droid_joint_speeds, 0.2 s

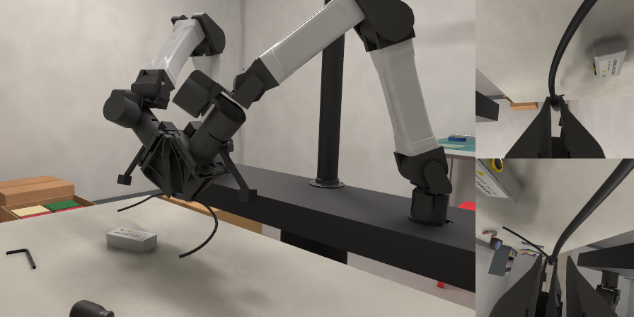R joints 18 12 122 24 38 -72, 367 -84 891, -3 82 -57, -98 -12 -13, 28. L joints 40 19 109 16 61 -35, 363 -31 893, 8 -70 -71, 99 11 0, 11. Camera 844 609 1100, -68 -72 -16, -73 69 1

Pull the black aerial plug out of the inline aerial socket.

[0.00, 0.00, 0.00, -0.01, 0.00, -0.05, 1.00, 0.00, 0.00, 0.00, 0.01, -0.02, 0.00, 0.99]
